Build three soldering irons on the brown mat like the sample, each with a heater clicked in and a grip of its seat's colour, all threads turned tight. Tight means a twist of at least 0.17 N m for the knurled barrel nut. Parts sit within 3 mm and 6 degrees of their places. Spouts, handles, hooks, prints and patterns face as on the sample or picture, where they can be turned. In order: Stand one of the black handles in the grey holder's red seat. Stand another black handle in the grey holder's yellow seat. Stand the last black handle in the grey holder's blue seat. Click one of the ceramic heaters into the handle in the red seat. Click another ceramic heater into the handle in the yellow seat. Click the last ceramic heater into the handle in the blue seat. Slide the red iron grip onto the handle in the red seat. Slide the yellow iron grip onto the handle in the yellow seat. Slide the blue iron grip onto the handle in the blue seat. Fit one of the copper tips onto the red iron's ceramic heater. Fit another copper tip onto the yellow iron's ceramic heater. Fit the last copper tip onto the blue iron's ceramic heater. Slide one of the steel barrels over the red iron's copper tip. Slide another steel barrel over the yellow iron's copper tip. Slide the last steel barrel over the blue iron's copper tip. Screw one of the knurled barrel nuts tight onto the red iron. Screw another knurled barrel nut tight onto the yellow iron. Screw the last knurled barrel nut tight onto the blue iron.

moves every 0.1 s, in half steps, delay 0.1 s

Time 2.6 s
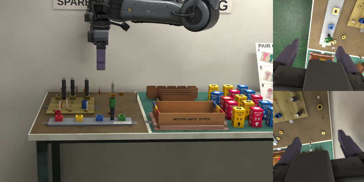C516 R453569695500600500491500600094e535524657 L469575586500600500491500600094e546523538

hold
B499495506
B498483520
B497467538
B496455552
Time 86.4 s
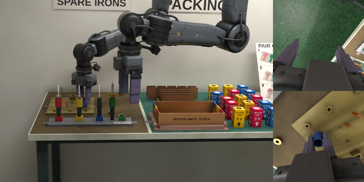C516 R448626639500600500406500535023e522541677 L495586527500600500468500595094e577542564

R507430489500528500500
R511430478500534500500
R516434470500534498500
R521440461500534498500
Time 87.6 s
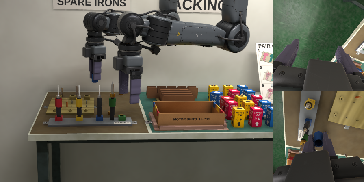C516 R463593612500600500454500589023e533542670 L496586527500600500468500595094e577542564

R523488459500522500500
R515496474500516500500
R508504485500508500500
R503508496500504500500
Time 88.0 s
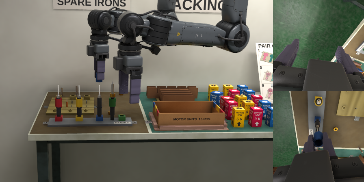C516 R467590604500600500468500595023e530541668 L495586527500600500468500595094e577542564

R502506498
R500504500
hold
hold
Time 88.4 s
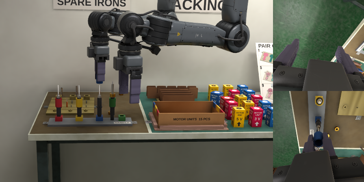C516 R467592603500600500469500595023e530541668 L495586527500600500468500595094e577542564

hold
R500514500
R500532500
R500548500
R500558500
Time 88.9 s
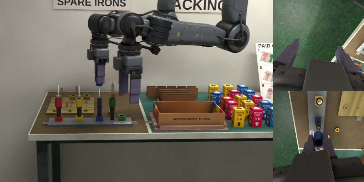C516 R467595603500600500469500595023e530541668 L495586527500600500468500595094e577542564

R500552500
R500538500
R500526500
R500522500
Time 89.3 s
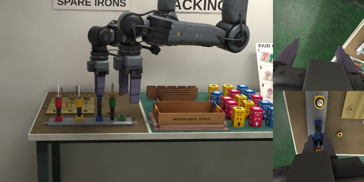C516 R467606603500600500469500595023e530541667 L495586527500600500468500595094e577542564

R500524500
R502530502
R502534502
R502532502
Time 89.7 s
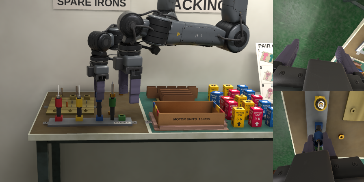C516 R467610603500600500469500595023e530541667 L495586527500600500468500595094e577542564

R502528502
R503522504
hold
R502510502
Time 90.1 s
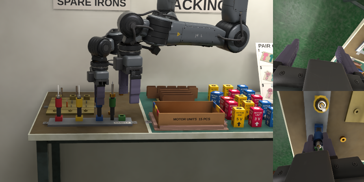C516 R467615603500600500469500595023e530541666 L495586527500600500468500595094e577542564

hold
hold
R502500502
R502494502
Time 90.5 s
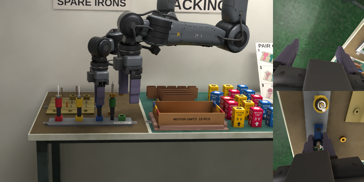C516 R467615603500600500469500595023e529541666 L495586527500600500468500595094e577542564

R500492502
hold
hold
R500498500
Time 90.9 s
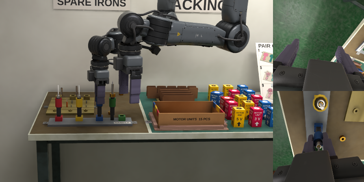C516 R467614603500600500469500595023e530541666 L495586527500600500468500595094e577542564

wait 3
R500504500
R500508500500500500517
R500506500
hold
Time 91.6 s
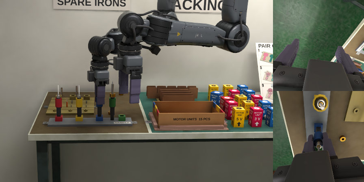C516 R467614603500600500469500595023e530541666 L495586527500600500468500595094e577542564

hold
hold
hold
R498498500
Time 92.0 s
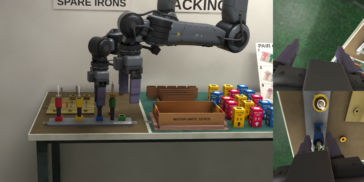C516 R467615603500600500469500595040e530541666 L495586527500600500468500595094e577542564

R500478500
R500452500
R500422500
R499408506500500500482
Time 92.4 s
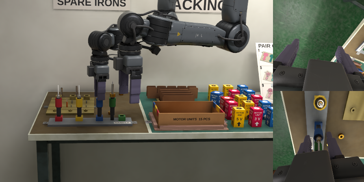C516 R467607603500600500469500595040e530541667 L496586527500600500468500595094e577542564

R495430541500502500500
R493464580500504498500
R492494602502506498500
R490512606502508500500
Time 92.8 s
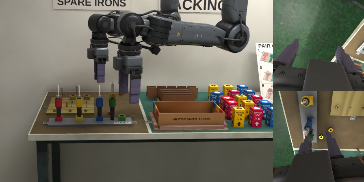C516 R466595615500600499471501596031e534542672 L495586527500600500468500595094e577542564

R488520607500506500500
R488522607500506500500
R490522606502508500500
R488522607502506502500
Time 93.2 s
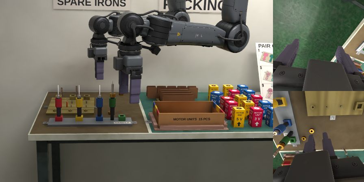C516 R463599639500600499476501597022e544541677 L496586527500600500468500595094e577542564

R488522607500506502500
R490522606500508500500
R490524606502506500500
R488522605502506500500
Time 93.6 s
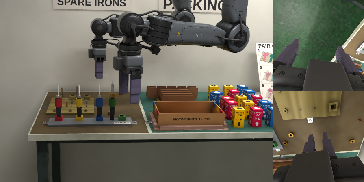C516 R461604662500600499481501598022e550541675 L496586527500600500468500595094e577542564

R488522605500506500500
R488524605500506500500
R488530603502508500500
R489538598502508502500
